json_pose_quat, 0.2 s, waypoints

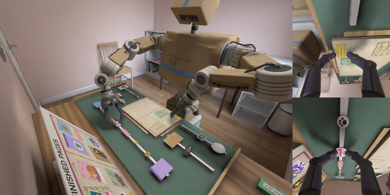R 546 -51 36, 0 42 -91, -100 1 0, 17, tips 0 -16 146, 0 17 147. L 264 111 44, 0 -42 -91, 100 -2 0, 28, tips 0 22 146, 0 -22 147. Base. Camera 798 448 524, -58 -63 -52, -74 67 2
{"right": {"position": [0.546, -0.051, 0.036], "rotation": [0.153, -0.687, 0.693, 0.153], "gripper": 0.017, "thumb": [0.000, -0.016, 0.146], "index": [0.000, 0.017, 0.147]}, "left": {"position": [0.264, 0.111, 0.044], "rotation": [0.153, 0.696, 0.684, -0.153], "gripper": 0.028, "thumb": [0.000, 0.022, 0.146], "index": [0.000, -0.022, 0.147]}, "base": [0.000, 0.000, 0.000]}

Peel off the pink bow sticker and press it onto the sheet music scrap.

{"right": {"gripper": 0.001, "thumb": [0.000, -0.013, 0.146], "index": [0.000, 0.013, 0.145]}, "left": {"gripper": 0.030, "thumb": [0.000, 0.023, 0.146], "index": [0.000, -0.023, 0.147]}}
